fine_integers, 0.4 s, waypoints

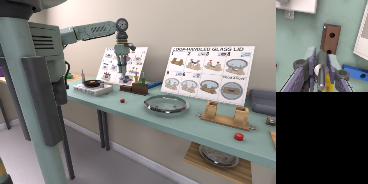R 708 -33 139, 0 -1 -100, 99 -11 0, 18. Base. Camera -67 -413 274, 89 33 -31, 34 -94 -2
70848,-3304,13861,23345,20929,-30,1830,0,0,0

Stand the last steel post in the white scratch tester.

67047,3025,16073,19914,24267,-6,937,1,25,0
